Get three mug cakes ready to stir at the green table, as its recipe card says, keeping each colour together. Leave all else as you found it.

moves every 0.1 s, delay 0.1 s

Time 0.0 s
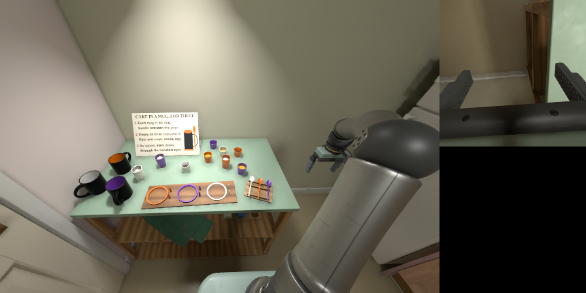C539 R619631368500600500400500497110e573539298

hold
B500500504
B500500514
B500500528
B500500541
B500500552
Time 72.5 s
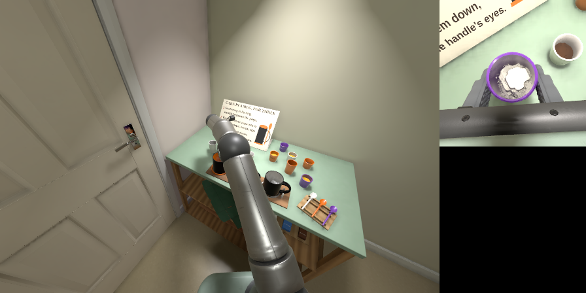C539 R524638438555577531548501412051e511569335

R501482444494507511500e511455465
R500483444494507513500
R500484445494507514500
R499485447493506516500
R497490451493506517500
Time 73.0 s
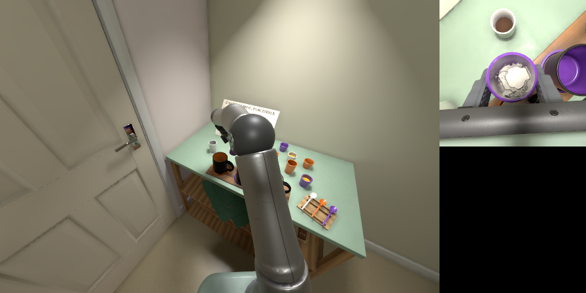C539 R525629408540590516536501407051e519545315

R497496458493506518500
R496503465494506518500
R497508472494506519500
R496515479495505519500
R496519486496504517500
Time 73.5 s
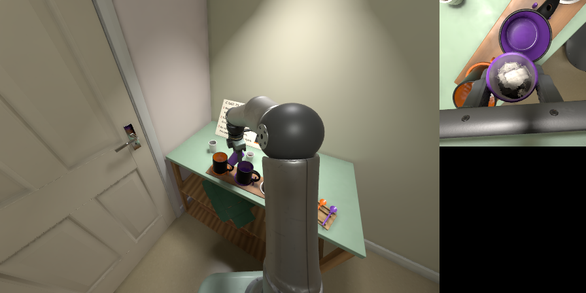C539 R523628386509600503526500403051e531534302

R497517493497503513500
R499513498498502509500
R499507499
hold
hold
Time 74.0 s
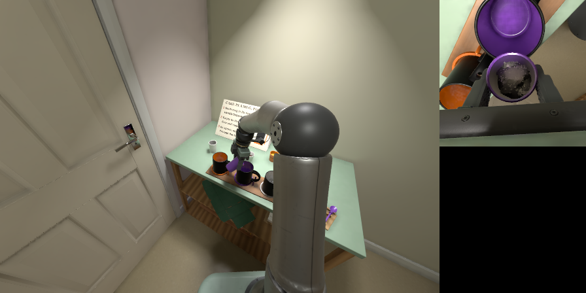C539 R522636382488599498521500402051e536535303

hold
hold
R500499500499500503500
R500498500498500507500
R500498500497500511500
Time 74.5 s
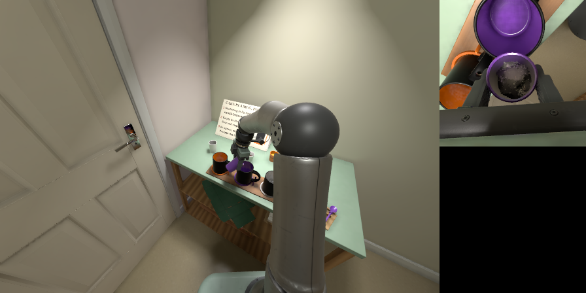C539 R522636382487599497521500402051e536535304

R499498500497500515500
R499498500497500517500
R500497500497500518500
R500497500496500519500
R501498500496500519500
